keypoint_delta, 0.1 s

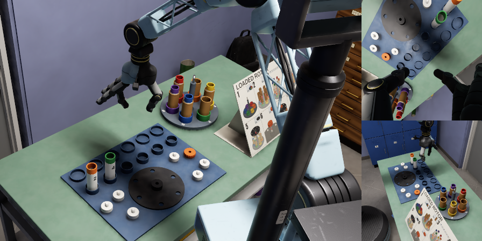R -55 912 1212, 0 100 1, -99 0 11, 60, tips 0 -43 175, 30 125 157, 0 41 178, -30 123 159. Camera 2007, 6 62 78, 99 -10 0

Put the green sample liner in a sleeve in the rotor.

R473496450506500501496501496t500499500i500500500m500500500r500502498
